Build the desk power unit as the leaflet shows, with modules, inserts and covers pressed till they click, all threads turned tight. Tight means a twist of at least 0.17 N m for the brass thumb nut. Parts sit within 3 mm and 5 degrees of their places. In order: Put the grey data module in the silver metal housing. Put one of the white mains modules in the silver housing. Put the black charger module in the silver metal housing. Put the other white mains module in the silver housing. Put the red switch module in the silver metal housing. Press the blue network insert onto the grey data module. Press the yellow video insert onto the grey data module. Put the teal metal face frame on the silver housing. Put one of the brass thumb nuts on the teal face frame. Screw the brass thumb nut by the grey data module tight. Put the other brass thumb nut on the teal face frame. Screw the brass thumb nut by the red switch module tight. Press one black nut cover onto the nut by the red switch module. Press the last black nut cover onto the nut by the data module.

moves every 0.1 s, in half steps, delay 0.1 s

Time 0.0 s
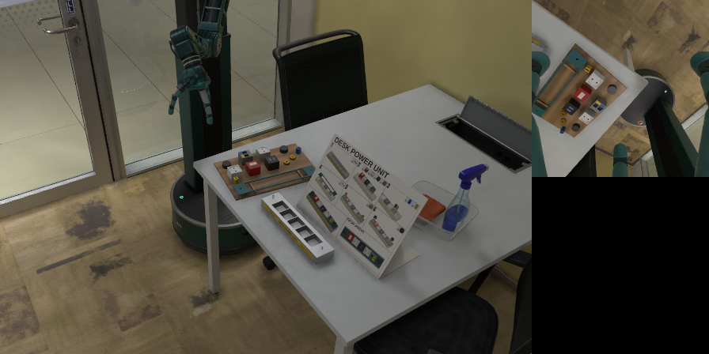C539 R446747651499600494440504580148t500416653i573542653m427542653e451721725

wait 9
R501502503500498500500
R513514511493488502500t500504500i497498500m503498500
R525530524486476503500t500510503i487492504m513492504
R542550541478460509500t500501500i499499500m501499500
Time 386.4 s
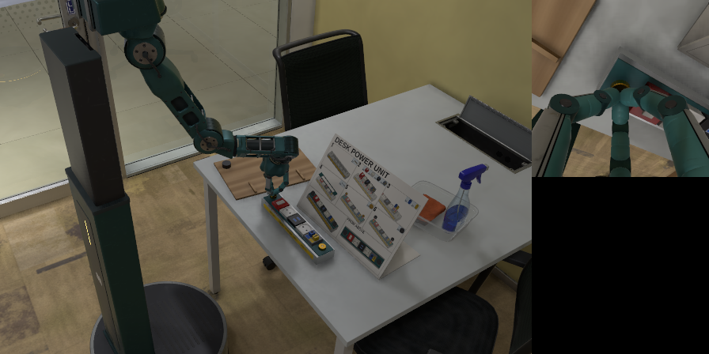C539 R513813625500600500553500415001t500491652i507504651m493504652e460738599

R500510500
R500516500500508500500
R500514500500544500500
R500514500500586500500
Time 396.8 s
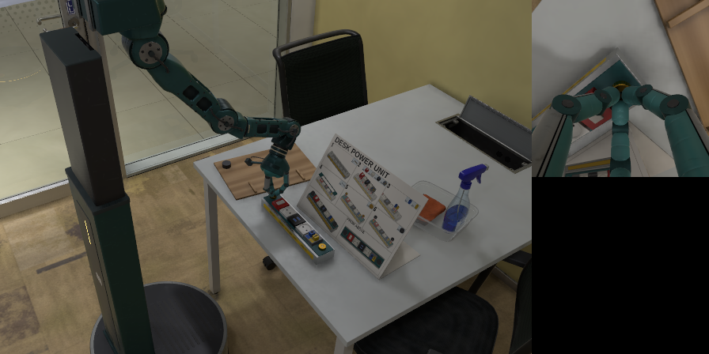C539 R513813625499600500552501585004t500490653i510506652m491505653e469729614

R500500500501392498500
R498502499498392499500
R498502499498392499500
R498500499501392498500
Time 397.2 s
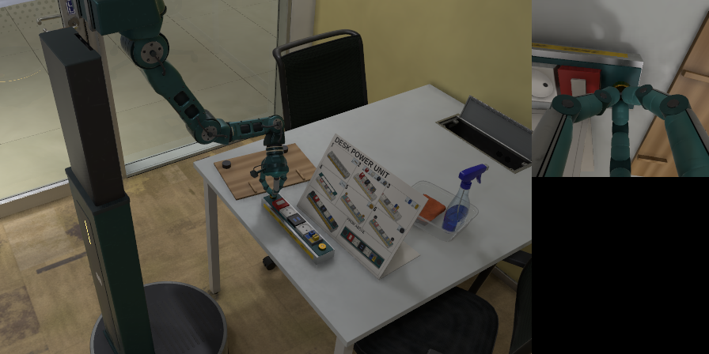C539 R513814625500600499476501597004t500490653i510506652m491505653e455738611

R500500500501392498500
R498500499501392498500
R498502499502392501500
R498502499502394501500
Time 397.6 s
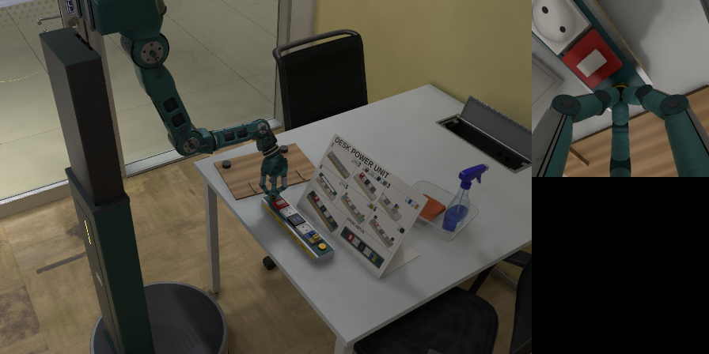C539 R513813625500600499414500550004t500490653i510506652m491505653e442744604

R500500500503400499500
R500500500503412499500
R503508499501444498500
R503516499501482498500
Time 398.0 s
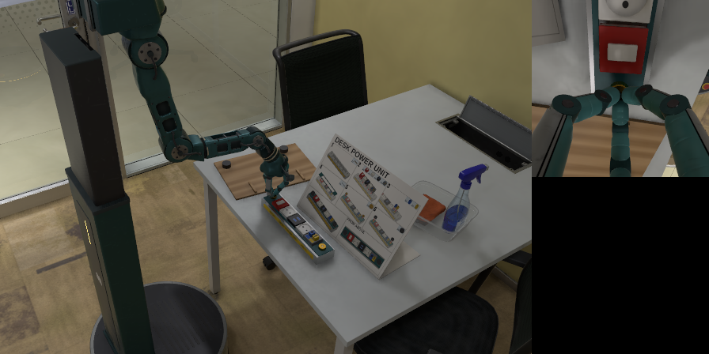C539 R513814625500600500401500485004t500490653i510506652m491505653e435746598

R498516499502528501500t500499500
R496516499499564502500i499500500
R498516499499568502500
R500514500499540502500
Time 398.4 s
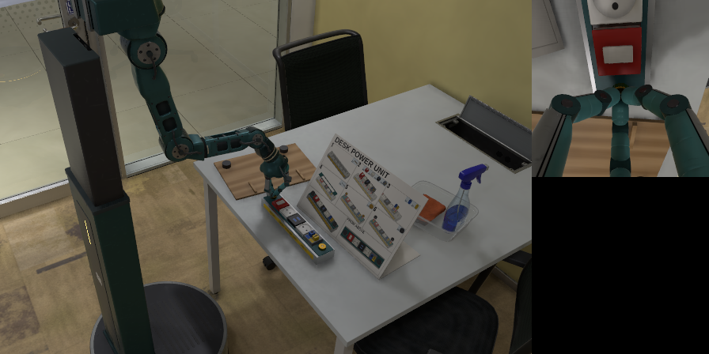C539 R513814625501600500400501509003t500491652i509505652m492505652e436745599

Rt500498501
Ri499500501m499501501
hold
R498516499499522502500
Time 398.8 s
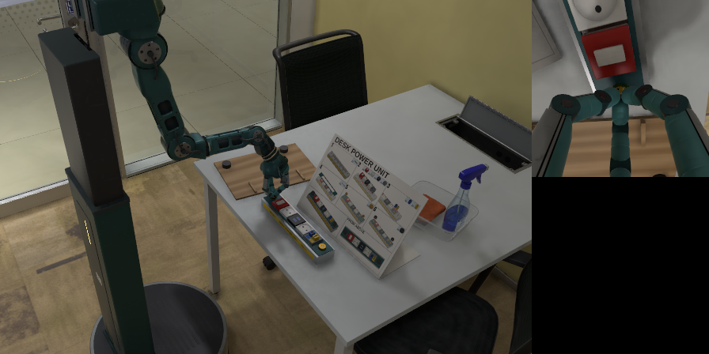C539 R513814625501600500402501519003t500491652i509505652m492505652e437745600

R497516501499564502500
R497516501499596502500t500497501
R499516502499610502500m498501501
R499516502500612500500i500500501
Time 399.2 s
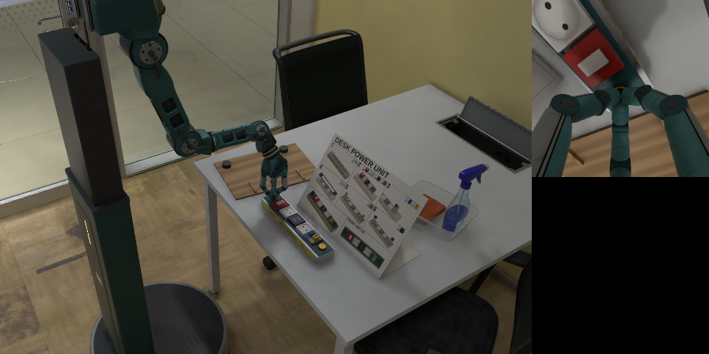C539 R513814625501600500422500562003t500490652i509505652m492505652e441744603

R499516502500612500500
R502516501499612502500
R502516501499612502500i500500502m498501502
R502516501497612501500t500497502
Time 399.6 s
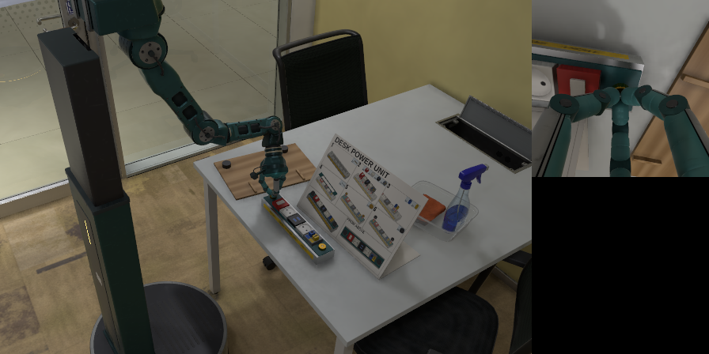C539 R512814625500600501490500600003t500490652i508505652m492505652e454738611

R502516501497610501500
R503516499499612502500i501501502m497502502
R503516497499612502500
R503516497499612502500
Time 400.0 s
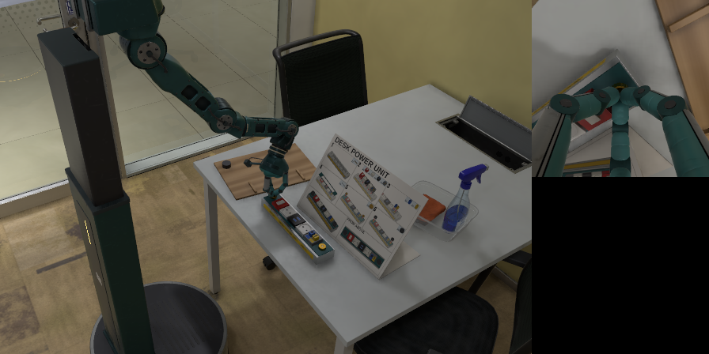C539 R512814625500600500564500576002t500490652i508504652m492505652e469729614

R503516497497610501500i502501502m496502502
R501516496498610499500
R501516496500612500500i503502502
R499518496500612500500
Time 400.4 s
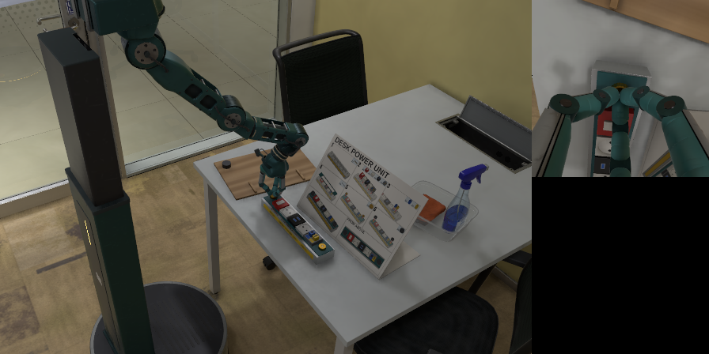C539 R513814625500600500600500508002t500489652i507504652m492505652e476725610

R499518496499612502500m496503502
R499518496499612502500i504502502
R499518496499610502500i505503502m495503502
R499518496497610501500t500498502
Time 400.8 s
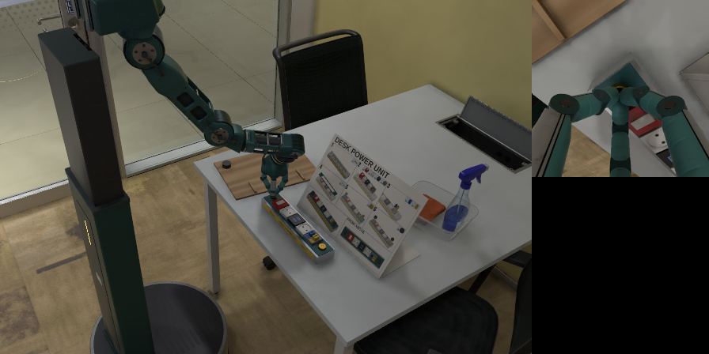C539 R513814625500600501575501434002t500489652i507504652m492505652e468733602

R497518495497610501500i505503502
R497518497498610499500i505503502
R497518497500612500500
R497518497499610502500
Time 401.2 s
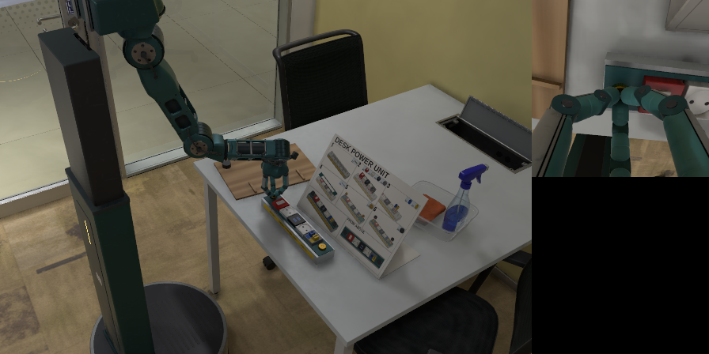C539 R513814625501600501505501400004t500490653i509505652m491505652e453741597

R497518497499610502500
R497518497497606501500i504503502
R496518499497598501500t500497501
R496516499499588502500
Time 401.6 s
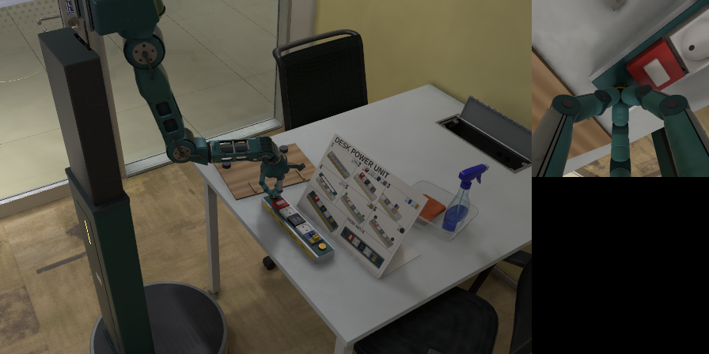C539 R513814625501600501434501425004t500490653i509505652m490506652e440745596

R496510499499558502500m497502502
R496500499499520502500
R496500499497472501500
R498500499497434501500t500501499
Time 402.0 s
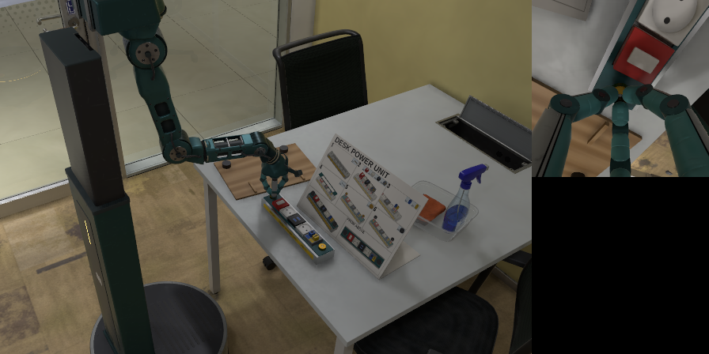C539 R513814625500600501415501448009t500488653i511507654m489506653e435746596

R498502499500410500500i498499499m499501501
R498502499502398501500t500502499i497498498
R501502498500392500500m500500501
R503500499500390500500i497498499m501500500
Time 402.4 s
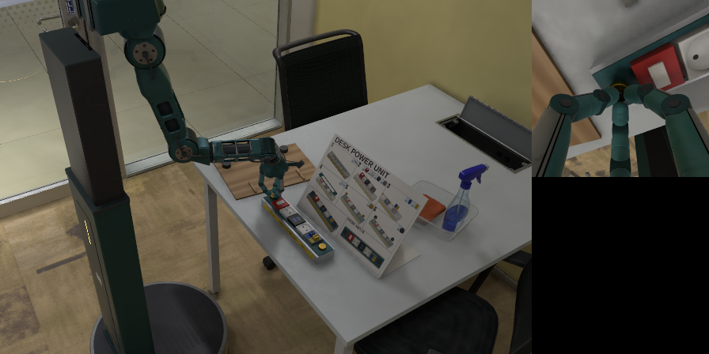C539 R512814625500600500465500406008t500489652i511507653m489507654e441745596

R504500501499390502500m502499498
R502500501499390502500m502499498
R500500500499392502500
R502498501499392502500m502499499
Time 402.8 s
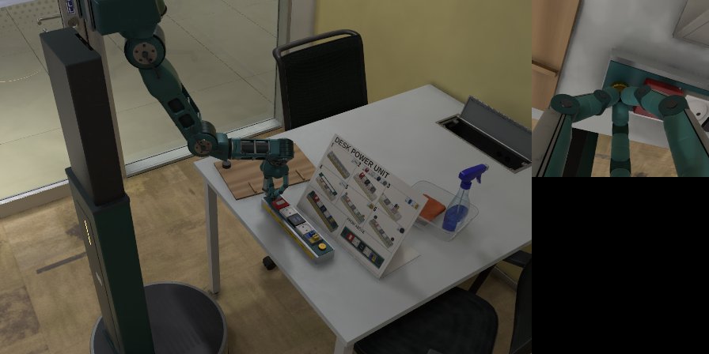C539 R513814625500600500543500410005t500490652i508505652m489506653e455740598

R502498501499392502500m503498499
R502500501500390500500
R500500500498390499500m501499500
R500498500497392501500
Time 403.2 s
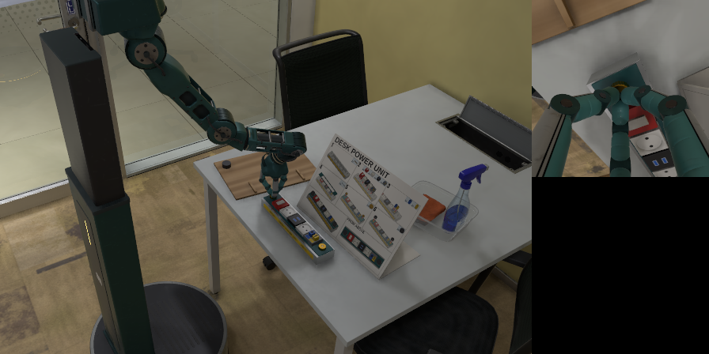C539 R513814625500600501595500467003t500490652i508505652m492505652e469732603

R500498500497392501500
R500500500498392499500
R497500501498392499500
R499500502500390500500
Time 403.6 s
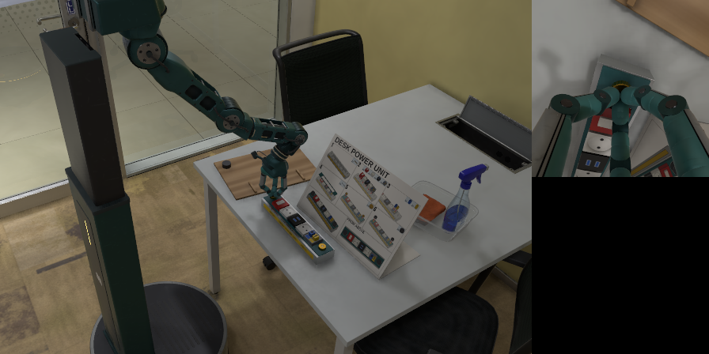C539 R513814625500600500590500545003t500490652i508505652m492505653e474726611

R499500502500390500500
R499500502498392499500
R497500501498392499500
R498500499498392499500
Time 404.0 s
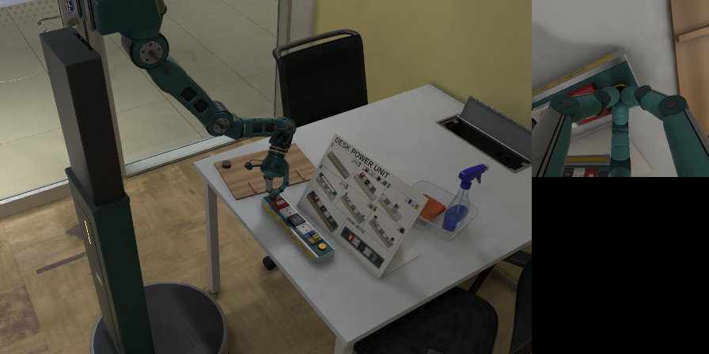C539 R513814625500600500531500595003t500490652i508505652m492505653e465732614

R498502499501392498500
R498502499501392498500
R498500499501392498500
R500500500500390500500
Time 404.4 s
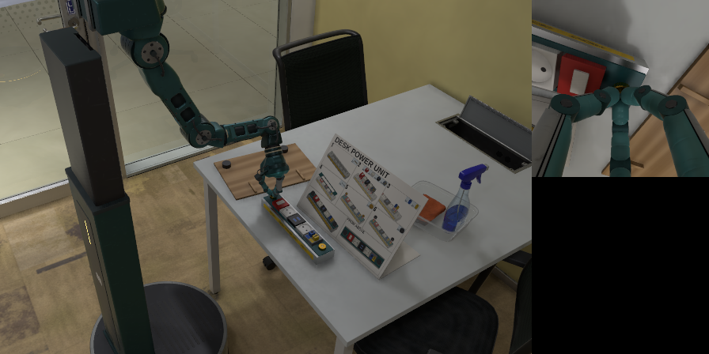C539 R513814625500600500453500588003t500490652i508505652m492505653e451740609

R500500500500392500500
R498502499501392498500
R498502499503396499500
R500500500503404499500
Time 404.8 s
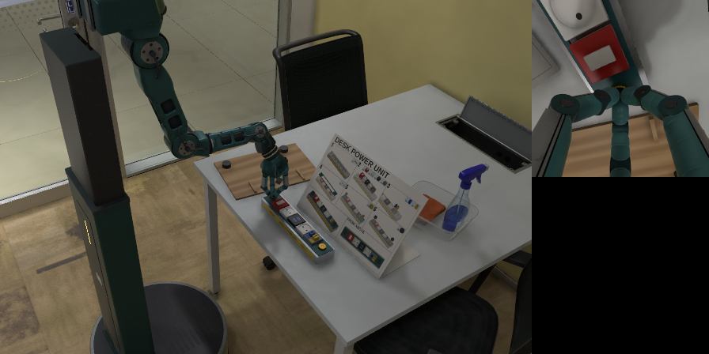C539 R513814625500600499404500529003t500490652i508505652m492505653e439744601

R500500500503416499500m499500500
R501500498501450498500
R503500499
hold
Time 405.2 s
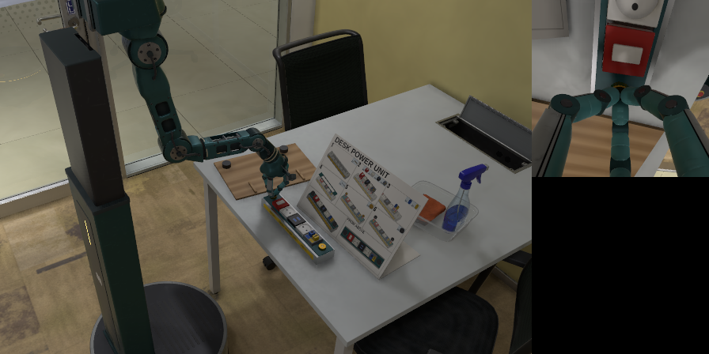C539 R513814625501600500402501481003t500490652i508505652m491505653e434746597

R500500500502500501500
hold
hold
R500508500
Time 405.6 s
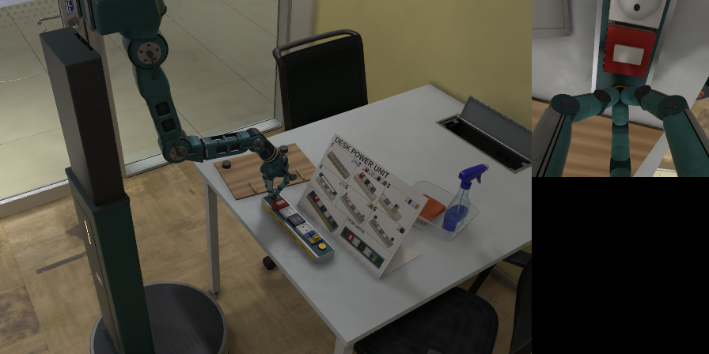C539 R513814625501600501402501480003t500490652i508505652m491505653e434746597

R500516500500506500500
R497514501499536502500i501500500
R497514501499568502500
R497514501499588502500
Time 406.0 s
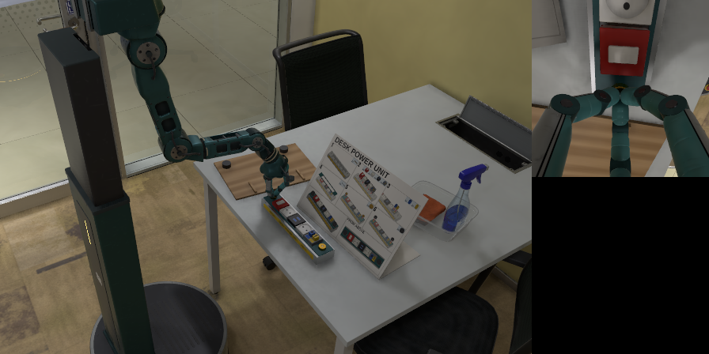C539 R513814625501600501400501497003t500490652i508505652m492505652e435745598

R497514501499600502500
R497514501499608502500t500499501i501501501
R500514500499612502500
R500514500499610502500m498501501
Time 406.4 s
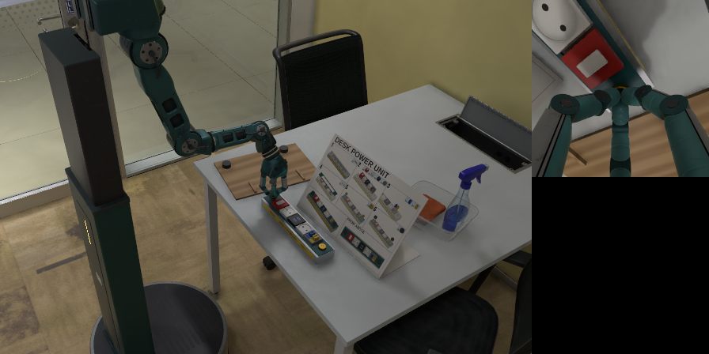C539 R513814625501600501424501565002t500491652i509505652m492505652e441744603

R499514502499610502500t500498501
R499514502499610502500i501501502m498501502
R499514502499610502500t500497502
R502514501499610502500
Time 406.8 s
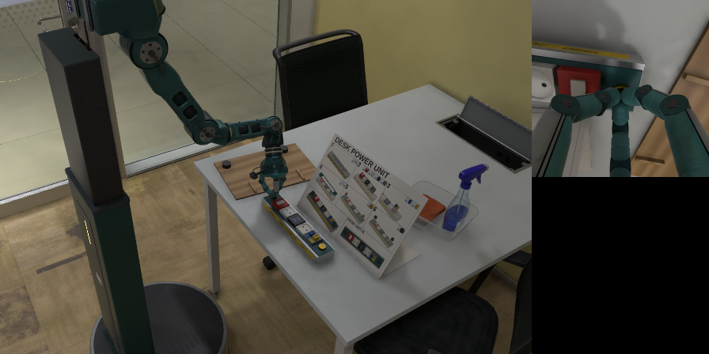C539 R513814625501600500492500600002t500491652i509505652m492505652e455738611

R502514501501612503500m497502502
R502514501501610503500t500497502
R502514501499610502500
R502514501499610502500t500496502i502501502m496502502
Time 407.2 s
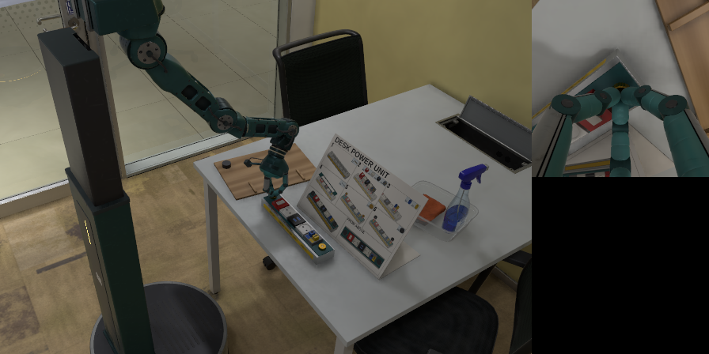C539 R512814625500600500566500575002t500491652i508505652m492504652e469729614

R503514499500610500500
R503514499500610500500
R501516496500610500500m496503502
R501516496502612501500i503502502
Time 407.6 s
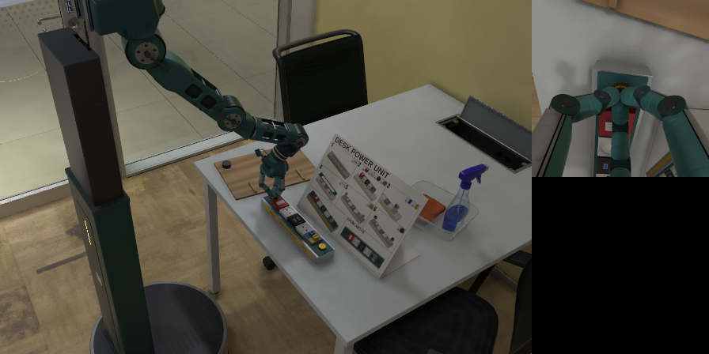C539 R513814625499600499600501506002t500490652i508504652m492505652e476725610

R501516496501612498500m495503502
R501516496500610500500i504502502
R501516498500610500500
R499516497500610500500
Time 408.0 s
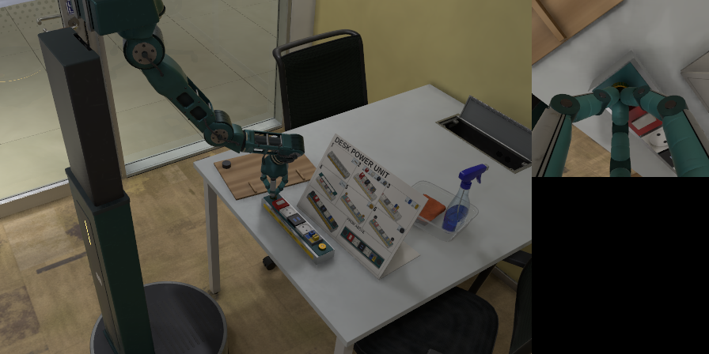C539 R513814625499600501574501433003t500490653i508504652m491505652e468733602

R499516497500610500500i504503502
R499516497498610499500i505503502
R499516497498612499500
R499516497498610499500
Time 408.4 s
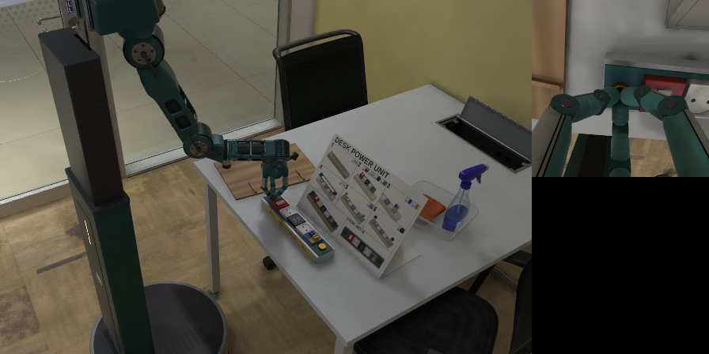C539 R513814625500600501503501400003t500490652i508505652m491505652e453741597

R499516497500610500500
R499516497500606500500
R499516497498596499500
R499514497497584501500
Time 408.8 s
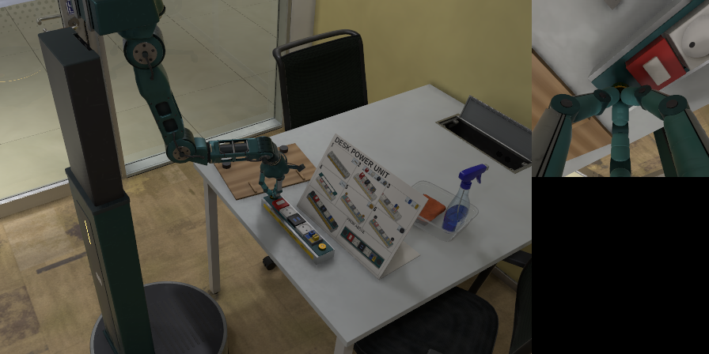C539 R513814625500600501432501426004t500490652i509505652m491505652e439745596

R499506497500552500500
R499498497498514499500i505503502
R499498497497468501500
R498498499499432502500t500501499i502501501
